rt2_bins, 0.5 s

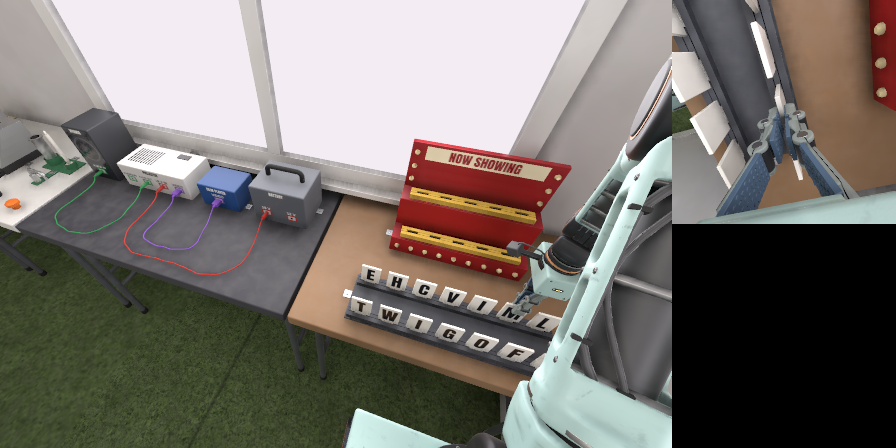R 459 -146 90, 0 0 -100, 100 0 0, 5. Base. Camera -5 161 750, 64 22 -74, 32 -95 0

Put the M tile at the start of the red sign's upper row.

0 153 149 183 128 128 128 255 128 128 128
